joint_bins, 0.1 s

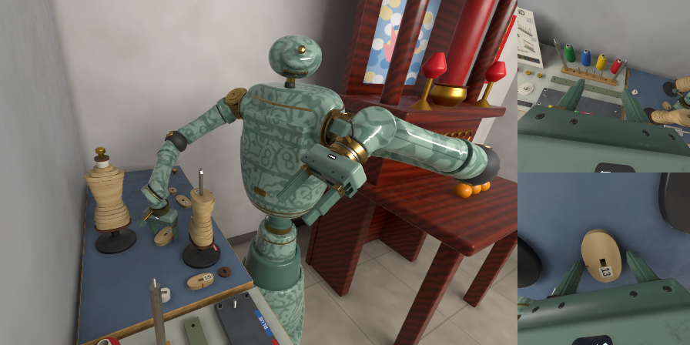R joints 54 35 -78 84 93 -102 51, 422 -224 817, -15 -9 -98, 49 -87 1, 79. L joints 84 91 -60 130 100 -70 48, 452 351 1238, 73 -21 -65, -26 -96 1, 67. Torso joints 404. Base. Camera 806 567 1485, -68 -60 -42, -69 72 8

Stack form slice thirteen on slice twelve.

122 136 132 140 113 144 125 184 128 128 128 128 128 128 128 155 128 128 128 128
